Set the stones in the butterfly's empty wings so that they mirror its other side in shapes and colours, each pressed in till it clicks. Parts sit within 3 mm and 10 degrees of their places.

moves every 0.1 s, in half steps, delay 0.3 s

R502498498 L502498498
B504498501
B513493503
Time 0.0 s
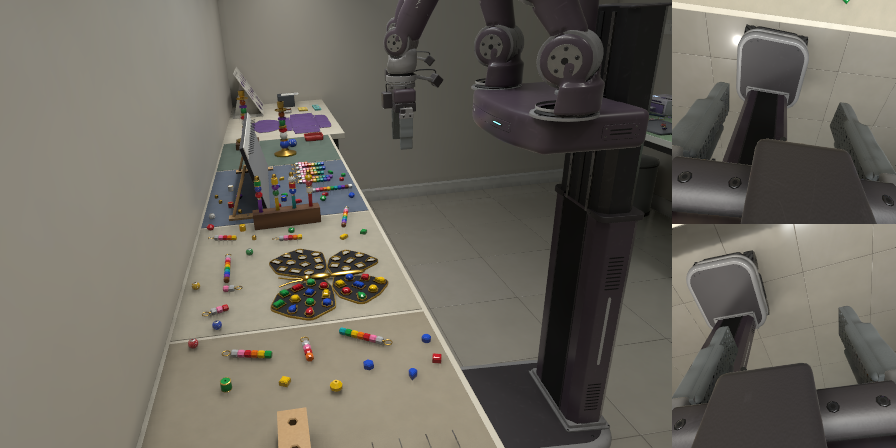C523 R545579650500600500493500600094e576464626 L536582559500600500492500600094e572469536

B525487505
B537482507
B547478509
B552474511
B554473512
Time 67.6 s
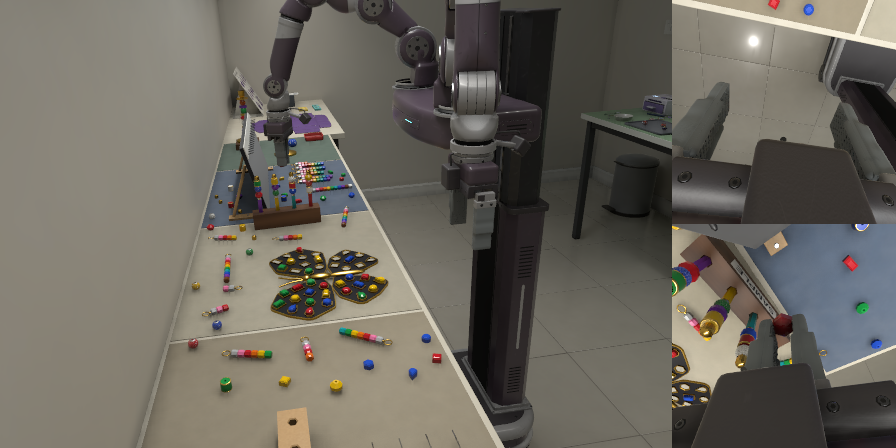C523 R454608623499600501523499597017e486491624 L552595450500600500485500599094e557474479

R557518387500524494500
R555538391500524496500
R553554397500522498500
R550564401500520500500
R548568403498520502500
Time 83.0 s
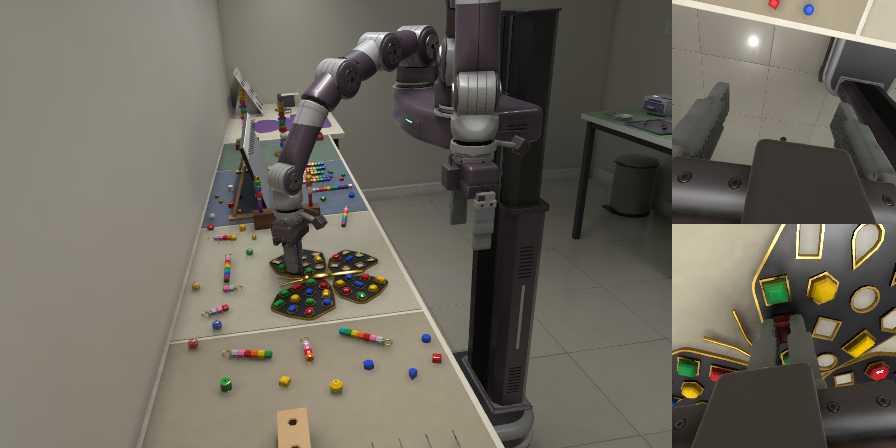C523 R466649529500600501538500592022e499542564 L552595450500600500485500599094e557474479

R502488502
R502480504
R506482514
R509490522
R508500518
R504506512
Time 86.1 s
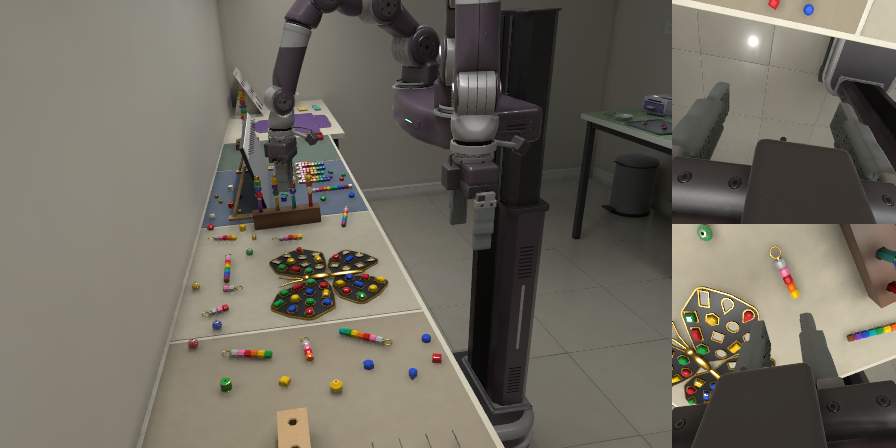C523 R459611580497600500519501598029e491493594 L552595450500600500485500599094e557474479

R479496626502478500500
R479508628502478500500
R479516628502478500500
R479524626502480500500
R481532622502480500500
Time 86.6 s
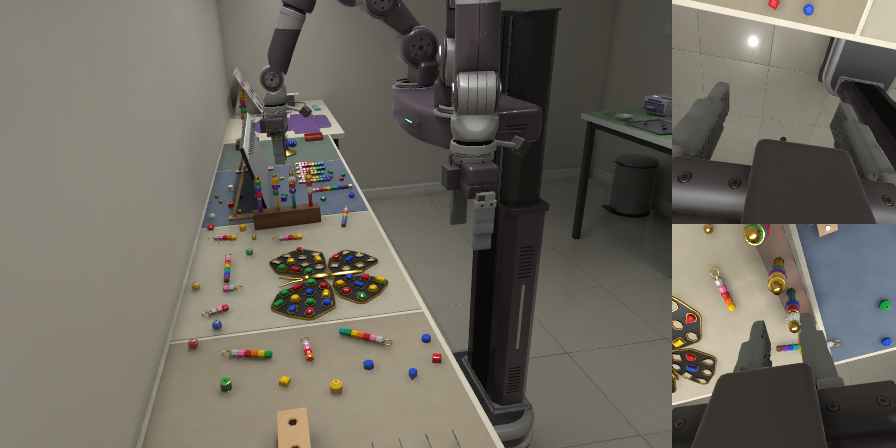C523 R453603611500600499501501600029e490487615 L552595450500600500485500599094e557474479

R481538622502480500500
R479540622502480502500
R477544619500482508500
R477548615498484514500
R477554611496484520500
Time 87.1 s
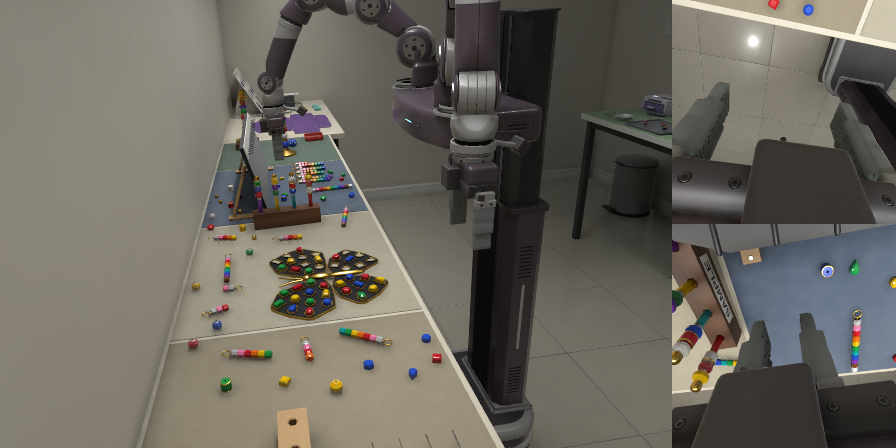C523 R448610644501600499482501598029e485495636 L551595450500600500485500599094e557474479

R477558609495486524500
R477562607498488518500
R479562604498490510500e506592564 Le500500502
R484556590500492506500
R488548572502494504500
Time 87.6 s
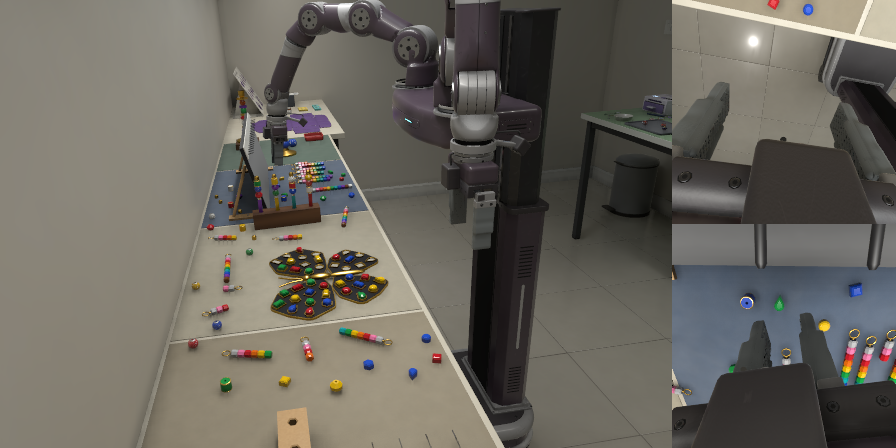C523 R442624674488599495467501594029e485512657 L552594450500600500485500599094e557474479

R493538546
R497530522502498502500
R500516508
R502506502
R502500500
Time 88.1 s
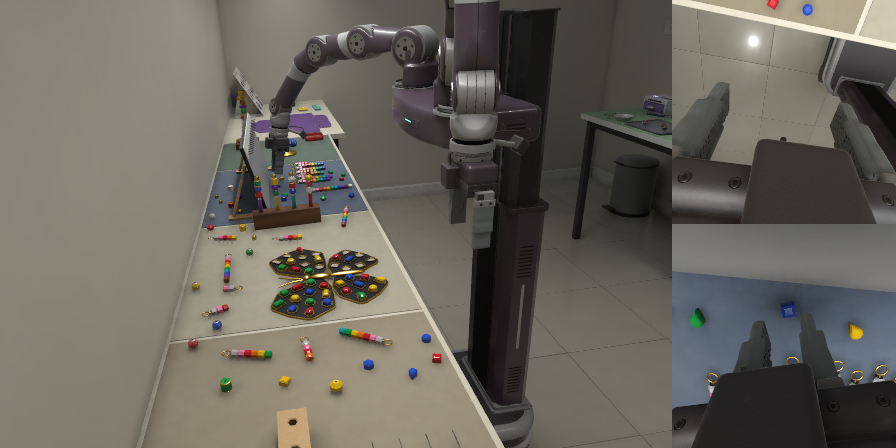C523 R438638695485599493460501592029e488535669 L551594450500600500485500599094e557474479

hold
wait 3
R502498498
hold
hold
hold
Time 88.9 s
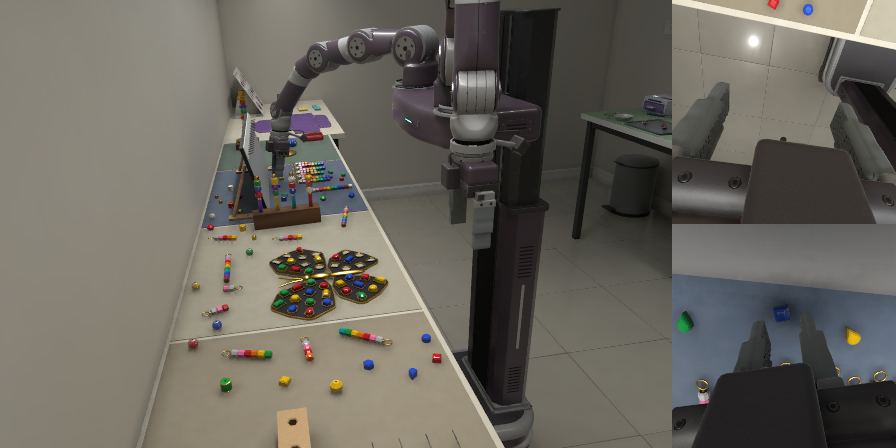C523 R438641696484599493460500592029e488538669 L551594450500600500485500599094e557474479

R500514498
R498530494
R498536496
R500532498
R502524498
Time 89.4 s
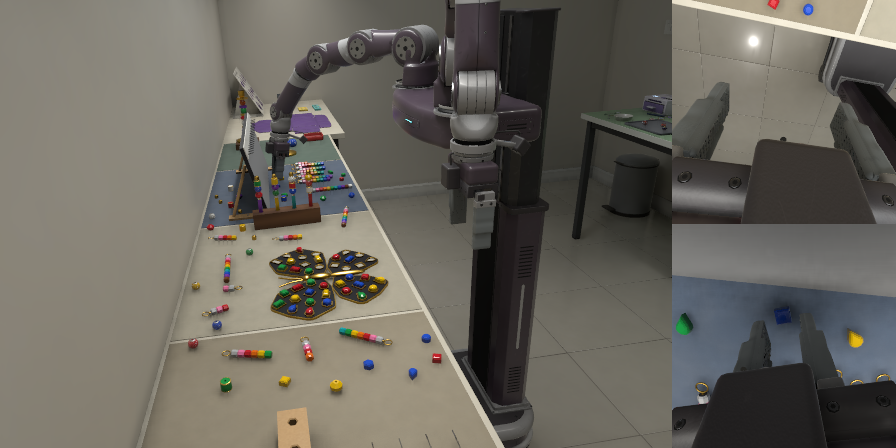C523 R437643695484599493460500592029e488540669 L552594450500600500485500599094e557474479

R502512500
R502504500
hold
hold
R502498500500500500471
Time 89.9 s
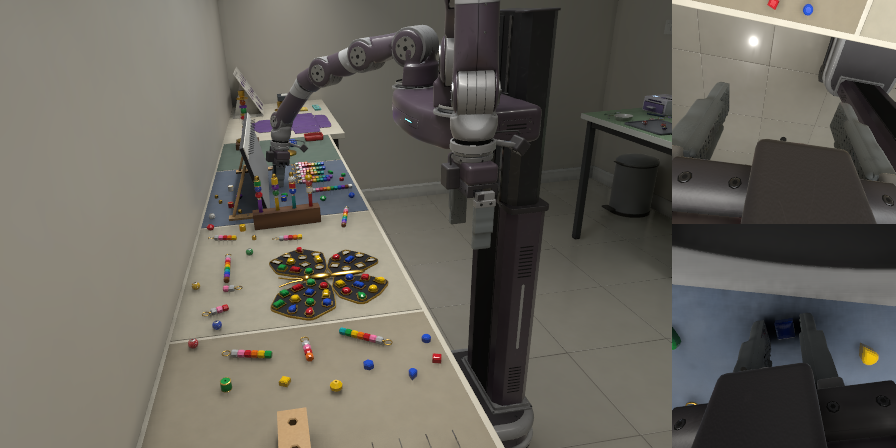C523 R437650695484599493460500592029e489549667 L551594450500600500485500599094e557474479

hold
hold
hold
R500494500
R500478500
R502456496
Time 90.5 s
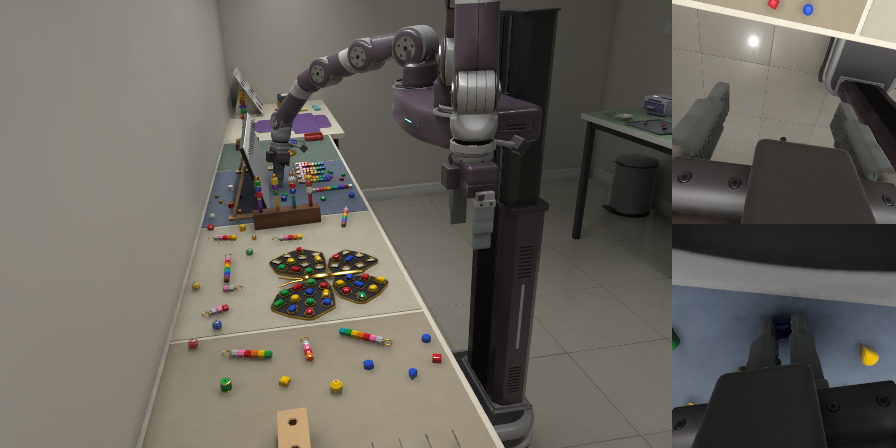C523 R437650695484599493460500592015e489549667 L551594450500600500485500599094e557474479

R507430476
R513412452
R520406430502498492500
R526410415504496486500
R530416407506494480500
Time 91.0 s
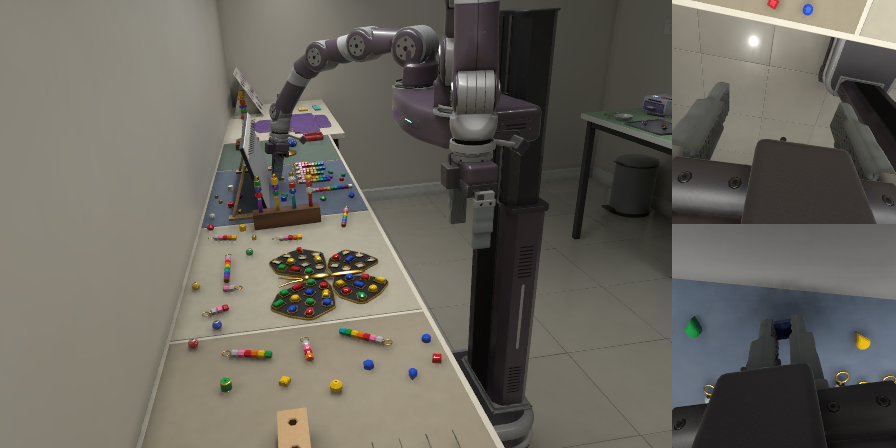C523 R437639692483598494460499592015e487537667 L551594450500600500485500599094e557474479

R530422403509494476500
R529434395506494482500
R529448387502494490500
R531460383500492496500
R531464381498492498500
